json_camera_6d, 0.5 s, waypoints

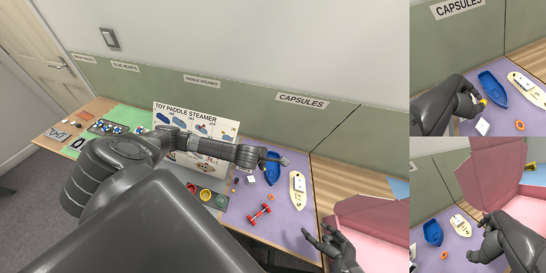R 375 314 470, -16 -15 98, 98 -16 13, 40, tips 15 9 125, 15 84 125, 6 43 75, -10 40 66, -21 39 60. L 254 128 609, 34 71 62, -42 70 -58, 0, tips 15 -35 125, 16 -56 125, 6 -44 73, -9 -40 64, -22 -39 58. Base. Head 45 50. Camera 671, 0 -64 -77
{"right": {"position": [0.375, 0.314, 0.470], "rotation": [-0.135, -0.975, -0.177, 0.978, -0.159, 0.132], "gripper": 0.040, "thumb": [0.015, 0.009, 0.125], "index": [0.015, 0.084, 0.125], "middle": [0.006, 0.043, 0.075], "ring": [-0.010, 0.040, 0.066], "little": [-0.021, 0.039, 0.060]}, "left": {"position": [0.254, 0.128, 0.609], "rotation": [0.842, 0.061, -0.536, -0.418, 0.701, -0.577], "gripper": 0.000, "thumb": [0.015, -0.035, 0.125], "index": [0.016, -0.056, 0.125], "middle": [0.006, -0.044, 0.073], "ring": [-0.009, -0.040, 0.064], "little": [-0.022, -0.039, 0.058]}, "base": [0.000, 0.000, 0.000], "head": [0.777, 0.874]}

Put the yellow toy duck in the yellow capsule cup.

{"right": {"position": [0.374, 0.314, 0.470], "rotation": [-0.134, -0.975, -0.177, 0.978, -0.159, 0.132], "gripper": 0.041, "thumb": [0.015, 0.009, 0.125], "index": [0.015, 0.084, 0.125], "middle": [0.006, 0.043, 0.075], "ring": [-0.010, 0.040, 0.066], "little": [-0.021, 0.039, 0.060]}, "left": {"position": [0.098, 0.184, 0.573], "rotation": [0.503, 0.361, -0.785, -0.839, 0.421, -0.344], "gripper": 0.000, "thumb": [0.015, -0.037, 0.124], "index": [0.016, -0.054, 0.125], "middle": [0.006, -0.044, 0.073], "ring": [-0.009, -0.040, 0.064], "little": [-0.021, -0.039, 0.058]}, "base": [0.000, 0.000, 0.000], "head": [0.776, 0.874]}
